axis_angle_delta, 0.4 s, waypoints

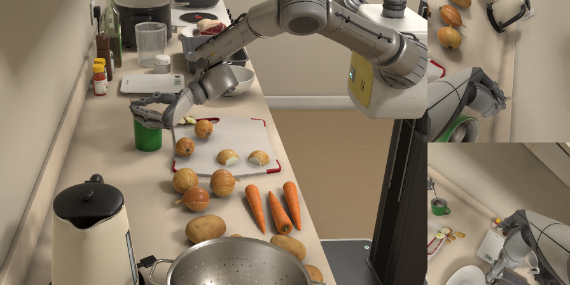R 582 -176 361, 0 0 -100, 100 0 0, 104, tips 9 -10 133, 25 112 135, 7 113 135, -11 113 131. L 787 244 158, 98 -22 -1, -17 -77 61, 0, tips 17 -42 134, 25 -55 135, 6 -55 135, -11 -55 132. Camera 700 1596 754, -8 -89 -46, -100 7 3

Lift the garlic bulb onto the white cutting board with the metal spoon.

right position: 0.0 0.0 0.0; rotation: -0.51 -0.86 -0.05 0.1
left position: 0.4 0.9 0.6; rotation: -0.94 0.35 0.02 5.8; gripper: 0.1; thumb: 0.1 -3.3 -1.6; index: -0.5 1.8 -0.9; middle: -0.1 1.0 -0.6; ring: 0.0 0.7 -0.3
